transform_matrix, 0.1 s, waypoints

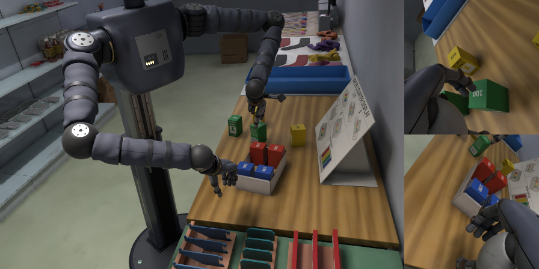R 454 -53 131, 5 7 -100, -36 93 5, 39, tips 15 19 124, 21 74 125, 4 74 125, -12 74 122, -21 38 54. L 256 360 132, -15 -8 -99, 47 -88 0, 62, tips 15 -9 125, 23 -85 126, 7 -85 126, -10 -41 66, -21 -39 60. Base. Camera 1106 -624 825, -68 54 -49, 67 74 -12
right matrix: -0.932 -0.360 0.046 0.454 -0.356 0.932 0.071 -0.053 -0.068 0.050 -0.996 0.131; gripper: 0.039; thumb: 0.015 0.019 0.124; index: 0.021 0.074 0.125; middle: 0.004 0.074 0.125; ring: -0.012 0.074 0.122; little: -0.021 0.038 0.054
left matrix: 0.869 0.473 -0.147 0.256 0.466 -0.881 -0.077 0.360 -0.166 -0.002 -0.986 0.132; gripper: 0.062; thumb: 0.015 -0.009 0.125; index: 0.023 -0.085 0.126; middle: 0.007 -0.085 0.126; ring: -0.010 -0.041 0.066; little: -0.021 -0.039 0.060
base: 0.000 0.000 0.000

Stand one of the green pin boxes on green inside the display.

right matrix: -0.932 -0.357 0.058 0.454 -0.353 0.932 0.079 -0.053 -0.083 0.053 -0.995 0.131; middle: 0.003 0.074 0.125
left matrix: 0.962 0.186 -0.198 0.239 0.183 -0.983 -0.037 0.381 -0.202 -0.001 -0.979 0.130; gripper: 0.061; index: 0.024 -0.086 0.126; middle: 0.007 -0.084 0.126; little: -0.021 -0.039 0.059
base: 0.000 0.000 0.001
